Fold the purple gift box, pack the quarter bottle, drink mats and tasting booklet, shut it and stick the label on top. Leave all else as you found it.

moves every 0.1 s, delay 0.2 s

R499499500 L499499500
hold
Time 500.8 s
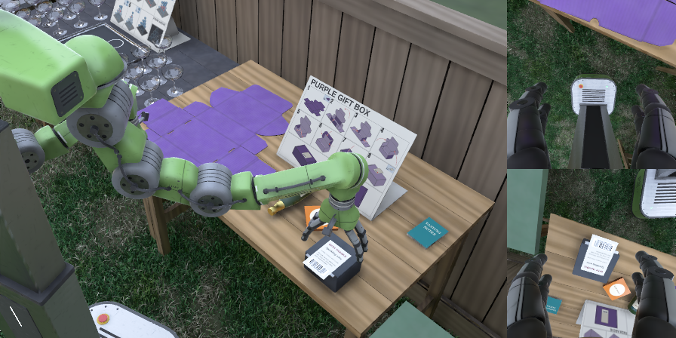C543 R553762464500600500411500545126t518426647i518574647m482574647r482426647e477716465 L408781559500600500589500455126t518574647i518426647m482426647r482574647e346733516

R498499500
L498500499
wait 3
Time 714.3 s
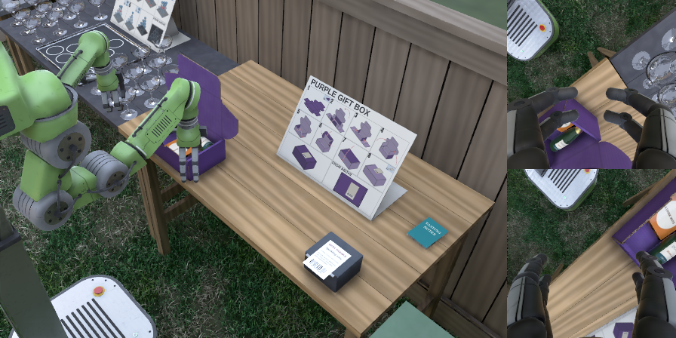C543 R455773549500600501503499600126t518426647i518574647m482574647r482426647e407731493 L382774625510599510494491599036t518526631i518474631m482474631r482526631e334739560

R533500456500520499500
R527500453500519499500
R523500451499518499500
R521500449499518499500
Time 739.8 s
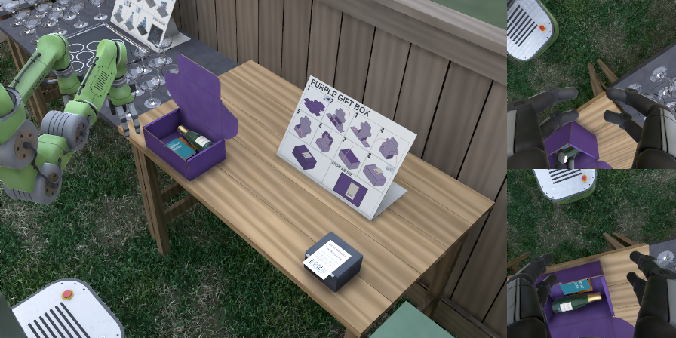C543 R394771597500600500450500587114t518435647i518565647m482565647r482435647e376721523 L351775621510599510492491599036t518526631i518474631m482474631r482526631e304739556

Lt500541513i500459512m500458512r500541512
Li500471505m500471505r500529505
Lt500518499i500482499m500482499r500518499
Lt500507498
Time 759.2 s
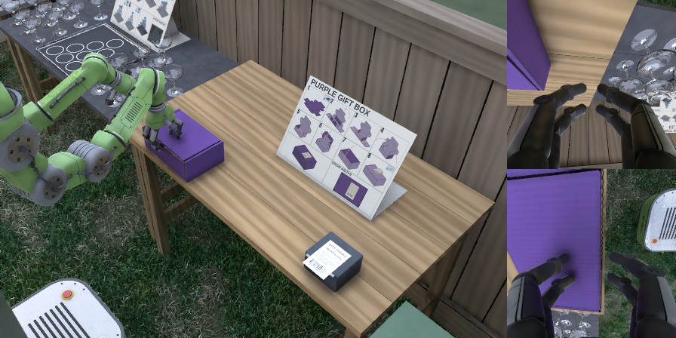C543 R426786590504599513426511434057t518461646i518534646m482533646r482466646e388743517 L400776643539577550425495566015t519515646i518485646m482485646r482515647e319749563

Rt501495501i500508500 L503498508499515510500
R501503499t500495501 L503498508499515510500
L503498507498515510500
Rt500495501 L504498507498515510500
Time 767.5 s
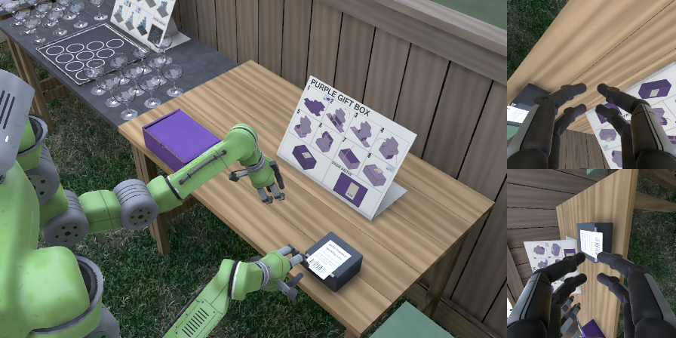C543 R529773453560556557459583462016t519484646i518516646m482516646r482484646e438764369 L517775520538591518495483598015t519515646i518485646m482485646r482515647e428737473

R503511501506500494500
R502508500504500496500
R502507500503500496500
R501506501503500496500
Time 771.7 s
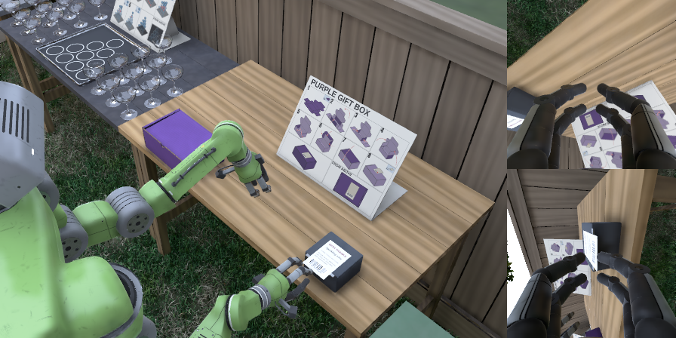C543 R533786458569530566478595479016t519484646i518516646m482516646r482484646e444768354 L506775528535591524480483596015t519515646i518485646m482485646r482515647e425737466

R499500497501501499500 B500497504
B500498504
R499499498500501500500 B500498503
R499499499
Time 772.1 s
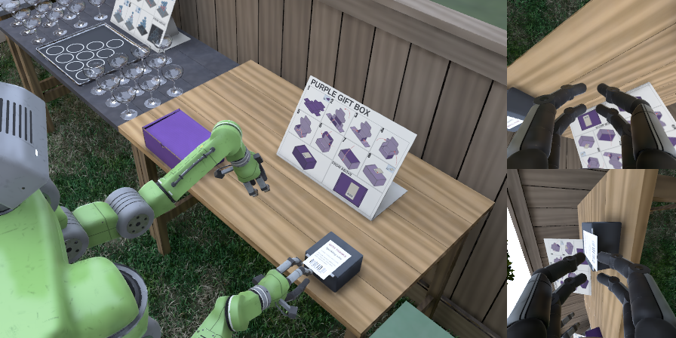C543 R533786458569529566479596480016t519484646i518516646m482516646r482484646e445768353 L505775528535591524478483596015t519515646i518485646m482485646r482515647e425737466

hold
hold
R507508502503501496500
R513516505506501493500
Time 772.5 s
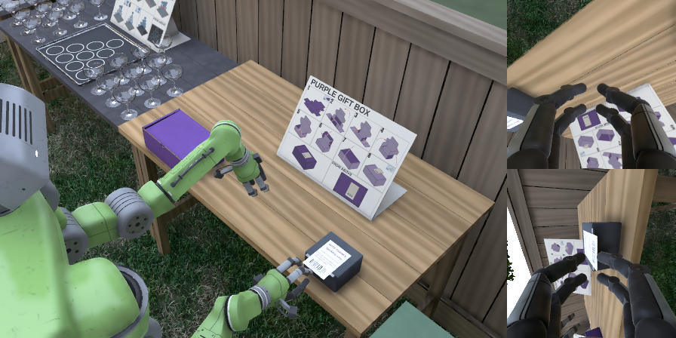C543 R533786458569530566478596480016t519484646i518516646m482516646r482484646e445768353 L505775528535591524478483596015t519515646i518485646m482485646r482515647e425737466

R512514508505500495500
R511507509502500498500
R511503509
R509501509
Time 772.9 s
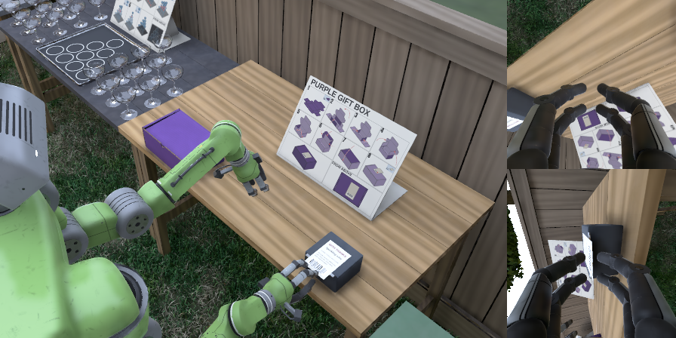C543 R538791460572521567484598486016t519484646i518516646m482516646r482484646e447769356 L505775528535591524478483596015t519515646i518485646m482485646r482515647e425737466

R505500505
hold
hold
hold
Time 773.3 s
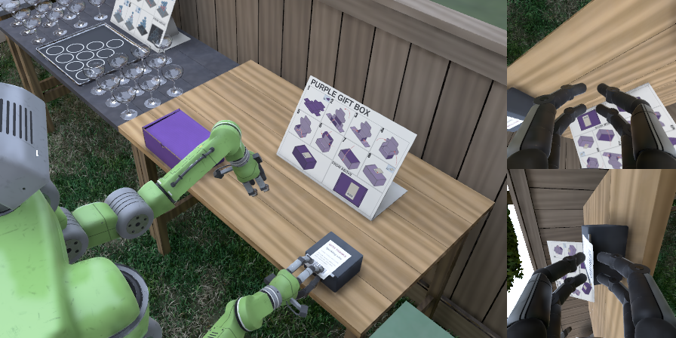C543 R541792464572521566485598486016t519484646i518516646m482516646r482484646e450769360 L505775528535591524478483596015t519515646i518485646m482485646r482515647e425737466

Rt500504500i500496500m500496500r500504500
hold
Rt500504500i500496500m500496500r500504500
Rt500504500i500496500m500496500r500504500
Rt500504500i500496500m500496500r500504500
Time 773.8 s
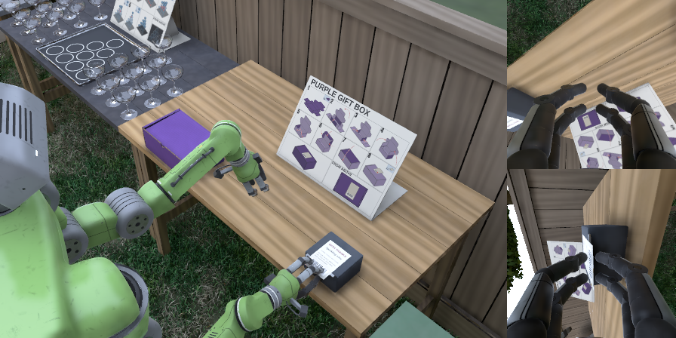C543 R541792464572521566485598486010t519488646i518513646m482513646r482487646e450769360 L505775528535591524478483596015t519515646i518485646m482485646r482515647e425737466

Rt500504500i500496500m500496500r500504500
Rt500504500i500496500m500495500r500504500
Rt500504500i500496500m500495500r500504500
Ri500495500r500504500
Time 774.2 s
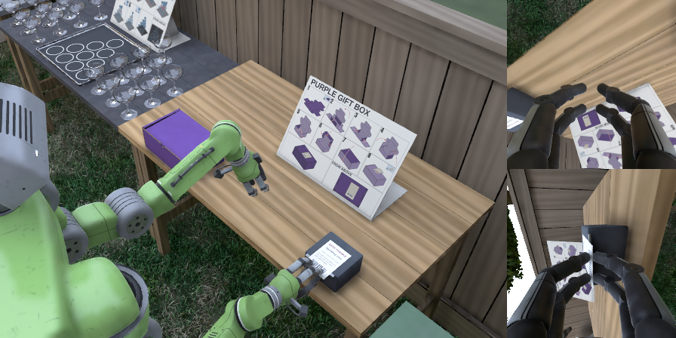C543 R541792464572521566485598486001t519492646i518509646m482509646r482491646e450769360 L505775528535591524478483596015t519515646i518485646m482485646r482515647e425737466

Rt500508496i500487494m500487494r500513494
Rt500517490i500474485m500474484r500526484
Rt500525483i500466474m500465474r500535474
Rt500524485i500467477m500466476r500534476
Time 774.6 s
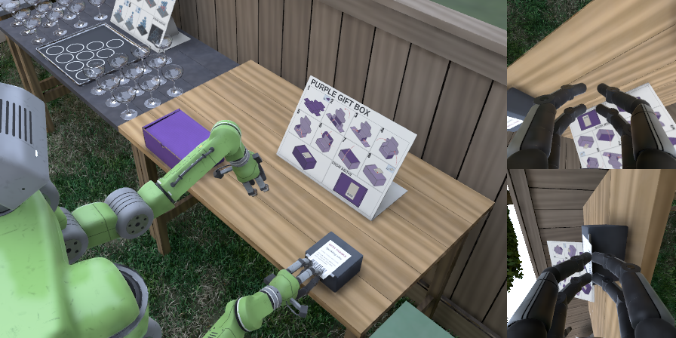C543 R541791464572521566485598486000t519494646i518506647m482506647r482494647e450769360 L505775528535591524478483596015t519515646i518485646m482485646r482515647e425737466

Rr500533477
Rt500522486
hold
R499498499
R499494499499500502500
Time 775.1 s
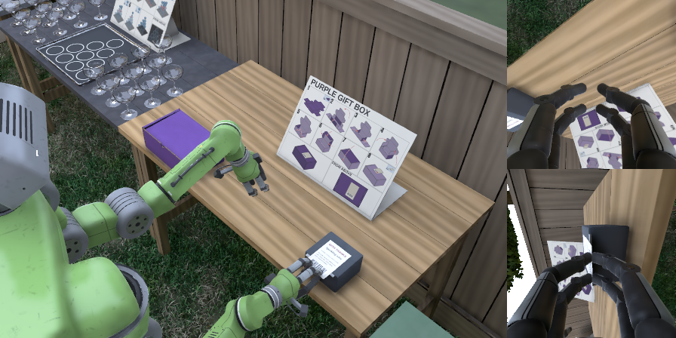C543 R541791464572521566485598486000t519495645i518505646m482505646r482495645e451769360 L505775528535591524478483596015t519515646i518485646m482485646r482515647e425737466

R500490499497500503500
R500487499496500504500
R500485500496500505500
R500484500496500505500
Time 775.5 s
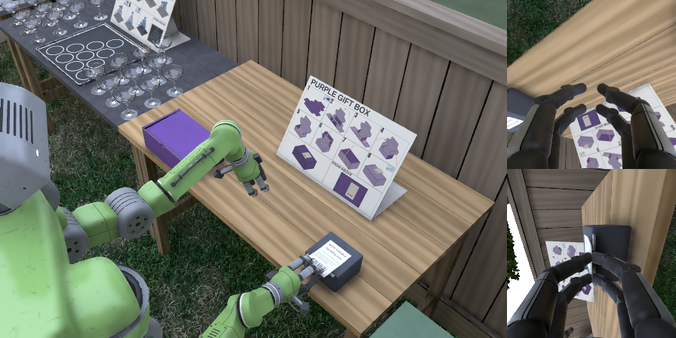C543 R541789464571525566482597483000t519495645i518505646m482505646r482495645e451769360 L505775528535591524478483596015t519515646i518485646m482485646r482515647e425737466

R501481501496500505500
R501479501496500505500
R499472500497500504500
R497462498498500502500
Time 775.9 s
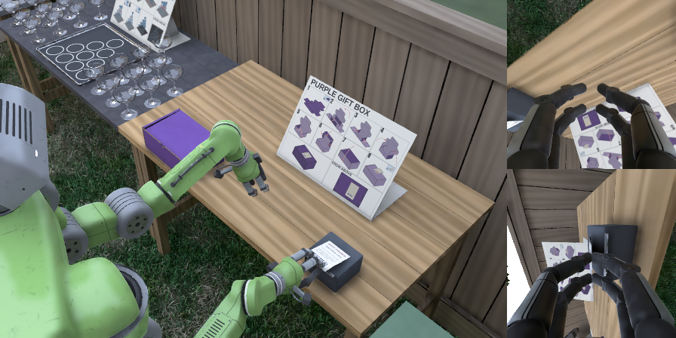C543 R542782464569534564475594477000t519495645i518505645m482505646r482495645e452767362 L505775528535591524478483596015t519515646i518485646m482485646r482515647e425737466

R497466497
R498482498
hold
hold
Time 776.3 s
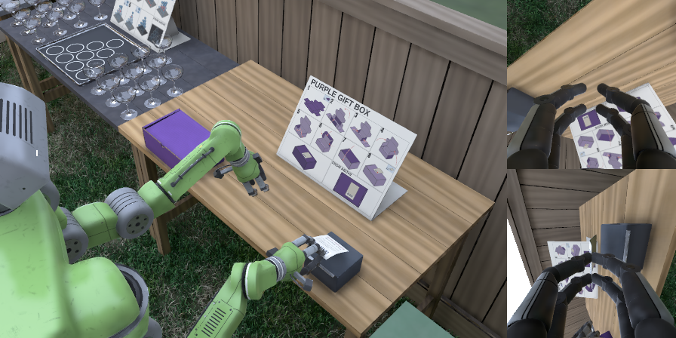C543 R541769464568537563473593475000t519495645i518505645m482505646r482495645e453765364 L505775528535591524478483596015t519515646i518485646m482485646r482515647e425737466

R500499499
B500502500
R499499499 B501507501
B502514502
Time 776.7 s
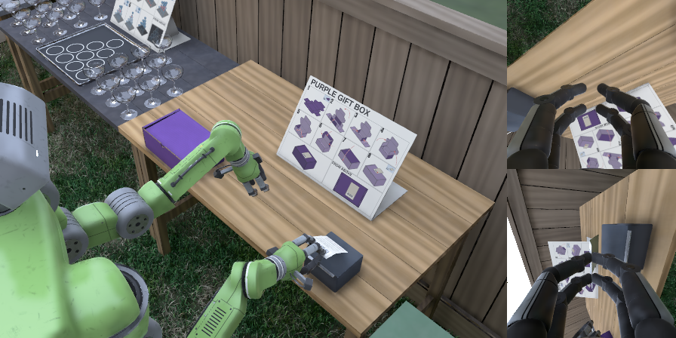C543 R541769464568537563473593475000t519495645i518505645m482505646r482495645e453765364 L505775528534591524478483596015t519515646i518485646m482485646r482515647e425737466

B503523503
B504531503
B506538504
B507544505
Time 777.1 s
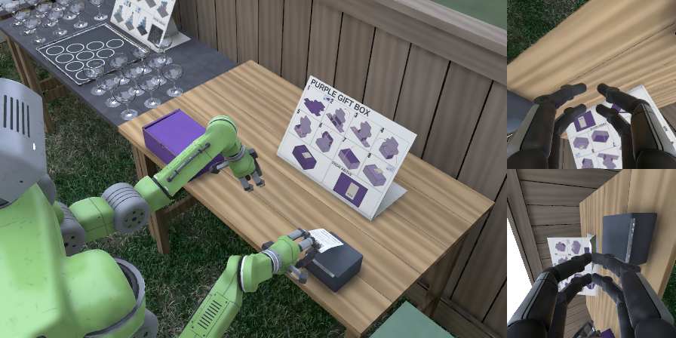C543 R537769470568537564472593475000t519495645i518505645m482505646r482495645e451765369 L500775535534591525477482596015t519515646i518485646m482485646r482515647e422737470

B507550505
B507555506
B508558506
B508561507
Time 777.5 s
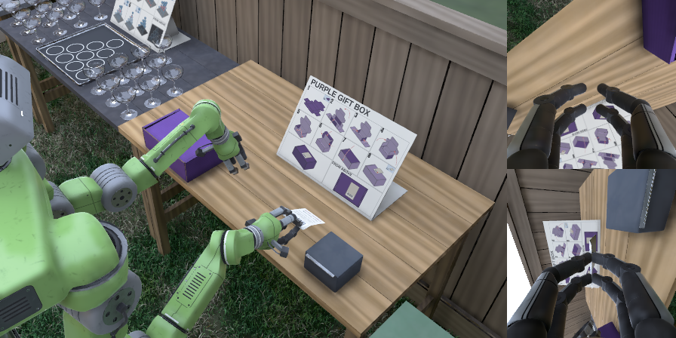C543 R526769490567538564473593474000t519495645i518505645m482505646r482495645e442765386 L488775554534591525476483595015t519515646i518485646m482485646r482515647e411737487

B509564507
B509566507
B509567507
B509565507
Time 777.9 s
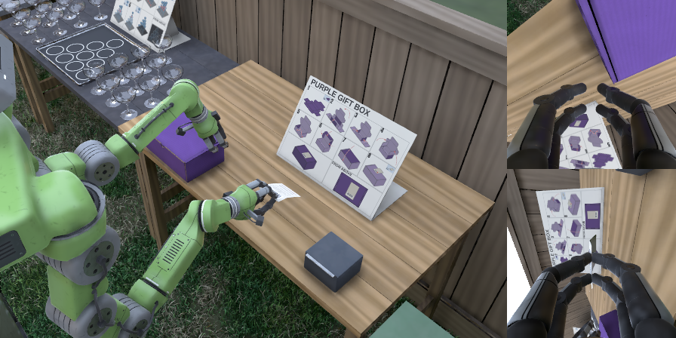C543 R510769516565537566474593474000t519495645i518505645m482505646r482495645e428765410 L471775579533591526474483595015t519515646i518485646m482485646r482515647e396737510

B509564507
B508562507
B507558507
B507553506
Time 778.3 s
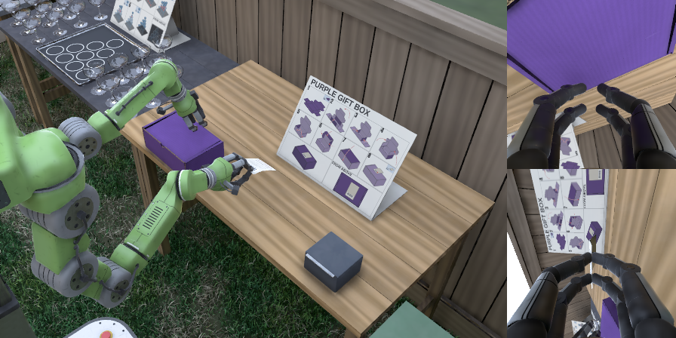C543 R492769543564537567474593473000t519495645i518505645m482505646r482495645e413765435 L452775605533591526472483594015t519515646i518485646m482485646r482515647e379737534

B507548505
B506542504
B505536504
B504528503
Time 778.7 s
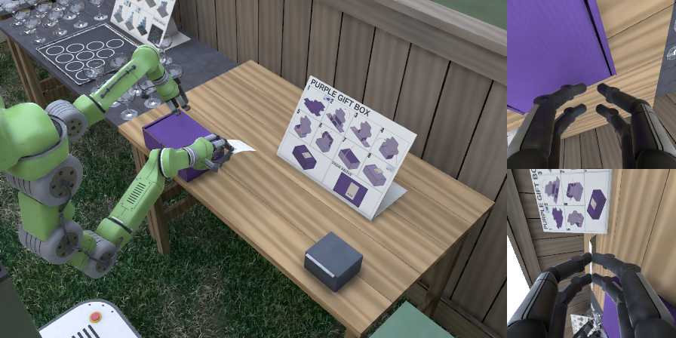C543 R478769564563537568475593472000t519495645i518505645m482505646r482495645e400765455 L436775625533591527470483594015t519515646i518485646m482485646r482515647e364737554

B503521502
B502513501
hold
hold
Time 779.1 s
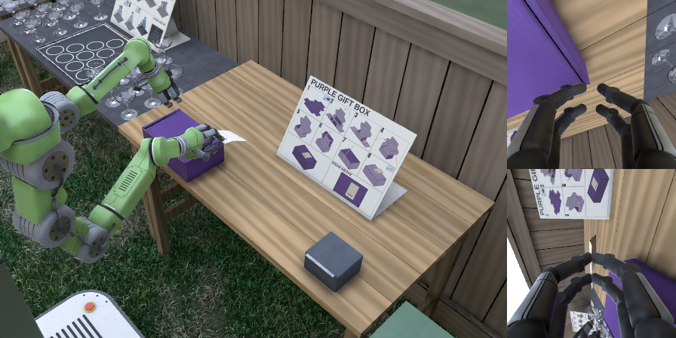C543 R471769574562537568475593472000t519495645i518505645m482505646r482495645e393765466 L429775636532591527470483594015t519515646i518485646m482485646r482515647e356737565

hold
Ri500467477m500467476r500532478
hold
hold
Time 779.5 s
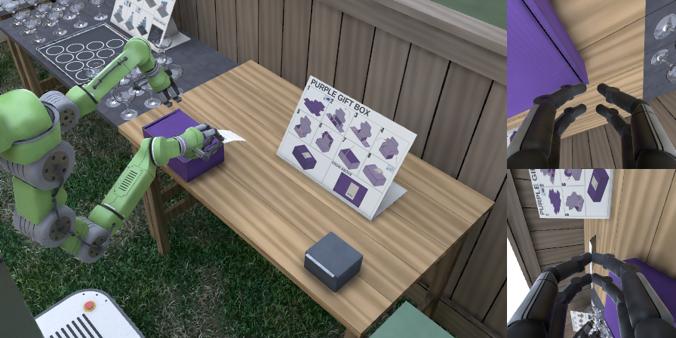C543 R471769574562537569475593472000t519495645i518505645m482505646r482495645e392765468 L429775635532591527470483594015t519515646i518485646m482485646r482515647e355737566

R485499506500501500500 L497497499501509502500
R473499511501502499500 L495495496502518505500
R467499514501502499500 L494493495502522507500
R467499514 L494494495502522507500
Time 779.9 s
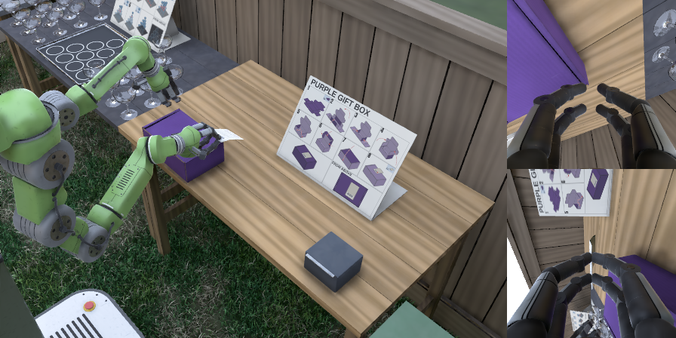C543 R467769576563537568475593473000t519495645i518505645m482505645r482495645e392765468 L428774635533591525478481596015t519515646i518485646m482485646r482515647e355737566

R468499515501502500500 L495494496502522506500
R468500515501502499500 L494495496502522507500
R468500515500502499500 L494495496502522507500
R467500514500502500500 L495494496502522506500
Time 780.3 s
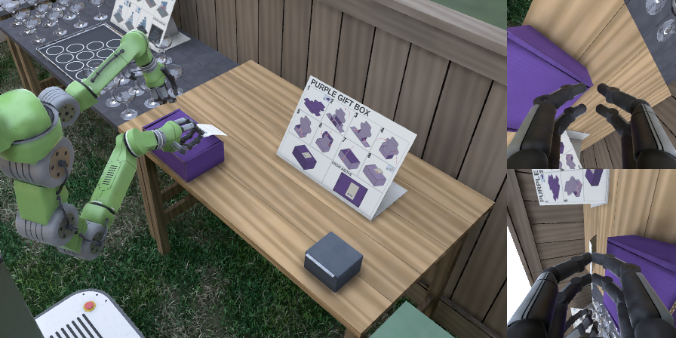C543 R453769582566536566475593475000t519495645i518505645m482505645r482495645e390765468 L426772633531594518512478597015t519515646i518485646m482485646r482515647e355735568

R467499514501502500500 L495494496502521506500
R468500514 L494494496502521507500
R468500514500501499500 L495494495502522507500
R470500513500502499500 L496495495501520506500
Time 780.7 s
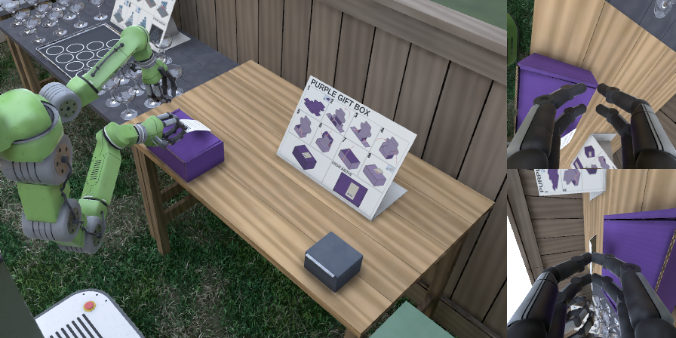C543 R439769588568535565475594476000t519495645i518505645m482505645r482495645e389765472 L424770632526596511545478587015t519515646i518485646m482485646r482515647e356732570

R481499508 L497496497501512504500
hold
L500498498500501500500
R500499498 L500499498
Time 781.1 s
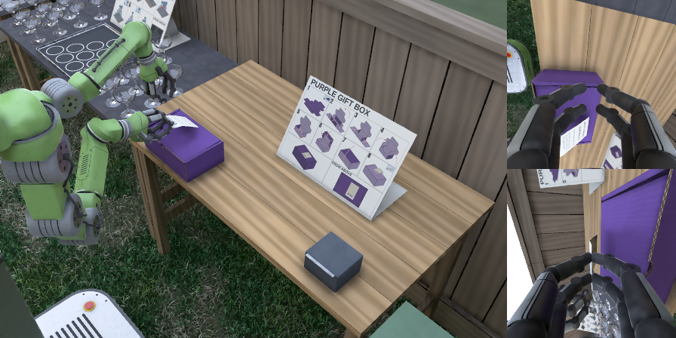C543 R429769593570534563475594477000t519495645i518505645m482505645r482495645e387764478 L422769631521597508565480573015t519515646i518485646m482485646r482515647e358730572

hold
R500500500 L502500497
R503506503501500500500 L518501487502501501500
R507512505502500499500 L535502476503502502500
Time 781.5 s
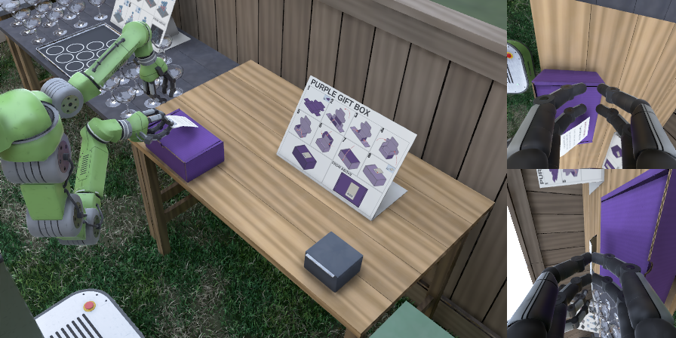C543 R429769593569534563475594476000t519495645i518505645m482505645r482495645e386764477 L422769630521597507565480573015t519515646i518485646m482485646r482515647e358730572

R509514505502500498500 L543503470504503503500
R508513504 L544504468504504503500
R503512500501500499500 L544503468504504503500
R498510498502499498500 L540502471504503502500
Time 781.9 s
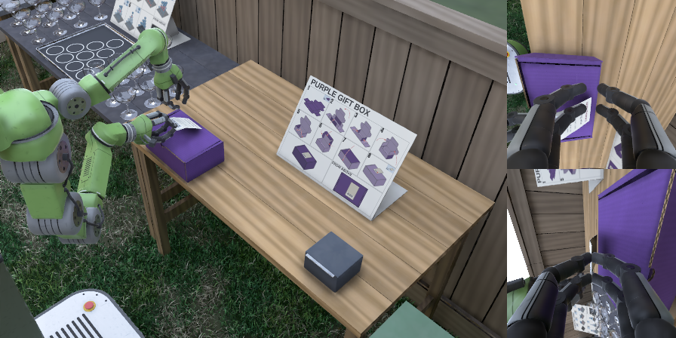C543 R432774595570532564477595478000t519495645i518505645m482505645r482495645e387765479 L437770621518598511569480570015t519515646i518485646m482485646r482515647e365728569

R496510497502499498500 L524501482
R496509497502500498500 L507503493501501500500
L498518498
R498501499 L495532498
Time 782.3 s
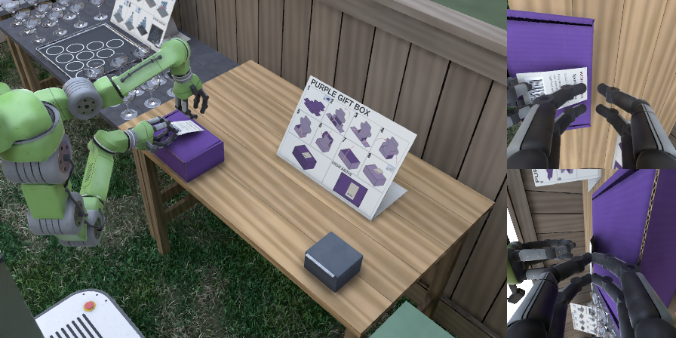C543 R432779595570529565479596481000t519495645i518505645m482505645r482495645e387766477 L451771612515598514572479566015t519515646i518485646m482485646r482515647e376725565

L496530498
L499519499
L499514498
L499512498i500500501
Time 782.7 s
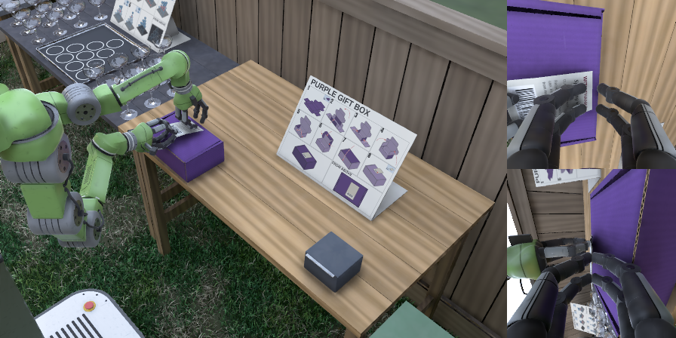C543 R431780595571528565480596481000t519495645i518505645m482505645r482495645e387766477 L450782612515598514572480566015t519515646i518485646m482485646r482515647e374729564

L498510499i500499501
Li500498502m500497502
hold
Li500496503m500496502
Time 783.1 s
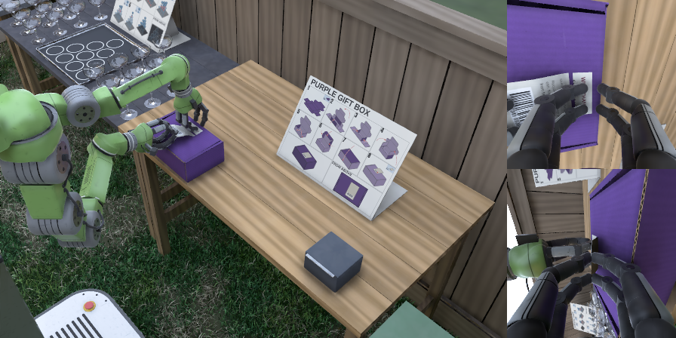C543 R431780595571528565480596481000t519495645i518505645m482505645r482495645e387766477 L450785611516598514572479566013t519515646i518487645m482487645r482515647e374731564

Rt500517490i500474484m500474484r500525485 Lm500495503
Rt500506497i500490496m500490496r500509496 Li500496503
Rt500499500i500501500m500501500r500499500 Li500495503m500494503
Rt500499500 Li500495503
Rt500499500i500502500m500502500r500499500 Lm500493503
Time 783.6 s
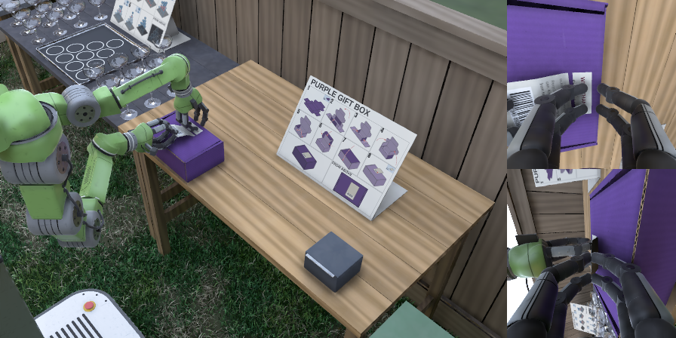C543 R431780595571528565480596481000t519494646i518506646m482505646r482494646e387766477 L450784612516598514572479566013t519515646i518486646m482487646r482515647e374730564

Rt500499499i500502499m500502499r500498499 Li500494503
Rt500495500i500506500m500506500r500494500
Rt500489500i500511500m500513500r500489500 Li500493504m500492503
Rt500490501m500514501r500490501
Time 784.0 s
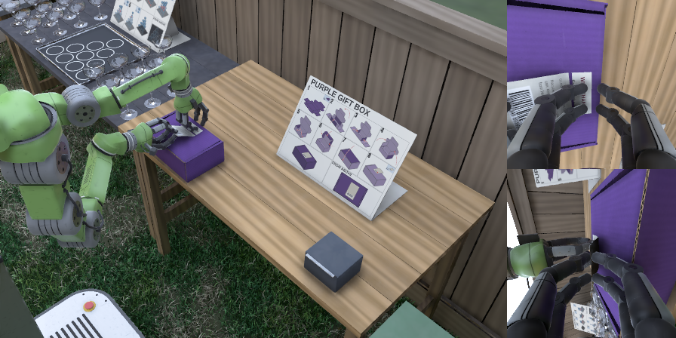C543 R431780594571528565480596481001t519492646i518509646m482508646r482492646e387766477 L450784612516598514572479566013t519515646i518486646m482486646r482515647e374730564

Ri500508501m500513501 Lm500491503
Ri500506501m500511501 Lm500491503
Ri500505501m500510501 Li500492503
Ri500505501
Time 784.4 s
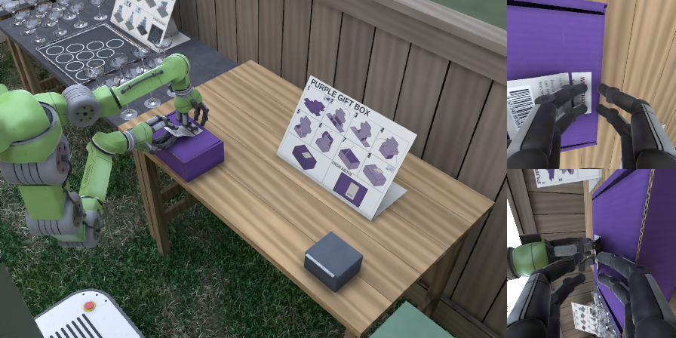C543 R431779595571527565480596482020t519482646i518517646m482517646r482482646e387766477 L450784612516598514572479566013t519515646i518486646m482486646r482515647e374730564

Lm500490503
Li500491504
Lm500490504
R499505499m500508502
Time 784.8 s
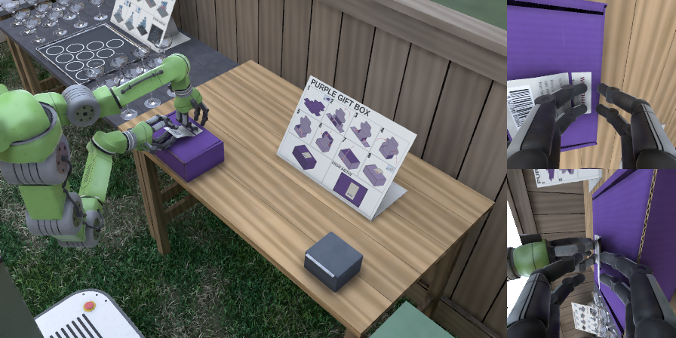C543 R431778595571528565479596482023t519481647i518520647m482519646r482482646e387766477 L450784612516598515572479566014t519515646i518486646m482486646r482515647e375730564

R494506495i500502500 Lm500490504
R489506490 L498510499i500491503m500489503
R485506487m500506501 Li500491503
R482506485m500503499
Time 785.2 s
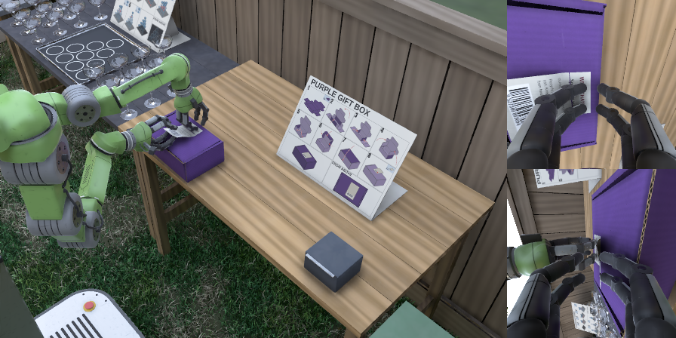C543 R430778594571528565479596482023t519481647i518520647m482522648r482482646e387766477 L450784612516598514572479566015t519515646i518485647m482485647r482515647e375730564

R480506483i500502501m500502498
R482505482 Li500496502m500496502
R489499476497499502500i500501501m500502499 L497510498m500497502
R500492471496500504500i500498500m500497499 L495509496i500496502m500497502
